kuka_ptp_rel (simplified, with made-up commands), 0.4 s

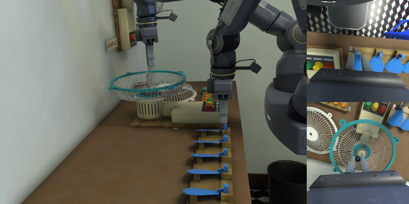R joints -10 55 37 59 -46 89 23, 558 -4 204, -1 0 -100, -36 93 0, 16. L joints -19 23 -4 132 -33 35 44, 317 147 66, 0 0 -100, 0 100 0, 22. Torso joints 468. Base. Camera 311 1009 407, 23 -92 -31, -97 -21 -8

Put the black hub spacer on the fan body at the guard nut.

R: PTP_REL {A1 -3.19, A2 2.96, A3 -0.68, A4 -5.65, A5 -0.29, A6 1.94, A7 -0.46}
R: GRIP(10.9)
L: PTP_REL {A1 -0.01, A2 0.04, A3 -0.02, A4 0.02, A5 -0.04, A6 -0.06, A7 0.04}
